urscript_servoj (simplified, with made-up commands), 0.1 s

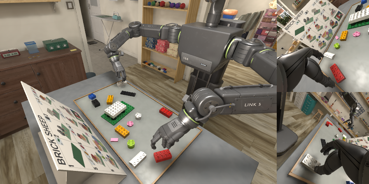R joints 90 76 -103 100 124 -62 -75, 440 -317 64, 1 0 -100, 8 100 0, 44, tips 13 11 104, 20 68 105, 5 67 105, -8 34 56, -18 33 50. L joints 91 52 -96 94 76 -49 23, 602 214 106, 0 0 -100, -91 41 0, 76, tips 13 5 105, 20 -84 105, 6 -84 105, -8 -34 55, -18 -32 50. Torso joints 715. Base. Camera 864 376 535, -52 -62 -59, -77 63 1
right: servoj([1.5681, 1.3341, -1.7965, 1.7449, 2.1636, -1.0886, -1.3070])
right: rq_move(116)
right: set_thumb([0.013, 0.011, 0.104])
right: set_index([0.020, 0.068, 0.105])
right: set_middle([0.005, 0.067, 0.105])
right: set_ring([-0.008, 0.034, 0.056])
right: set_little([-0.018, 0.033, 0.050])
left: servoj([1.5795, 0.9151, -1.6810, 1.6394, 1.3252, -0.8574, 0.4083])
left: rq_move(15)
left: set_thumb([0.013, 0.005, 0.105])
left: set_index([0.020, -0.084, 0.105])
left: set_middle([0.006, -0.084, 0.105])
left: set_ring([-0.008, -0.034, 0.055])
left: set_little([-0.018, -0.032, 0.050])
set_torso([0.715])
set_base([0.000, 0.000, 0.0000])

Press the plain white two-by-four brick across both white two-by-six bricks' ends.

right: servoj([1.5714, 1.3371, -1.8322, 1.7246, 2.1877, -1.1088, -1.3799])
right: rq_move(115)
right: set_ring([-0.009, 0.034, 0.056])
right: set_little([-0.017, 0.033, 0.050])
left: servoj([1.5761, 0.9146, -1.6825, 1.6386, 1.3219, -0.8536, 0.4097])
left: rq_move(16)
left: set_thumb([0.013, 0.004, 0.105])
left: set_middle([0.006, -0.083, 0.105])
set_torso([0.717])
set_base([0.000, 0.000, -0.0003])
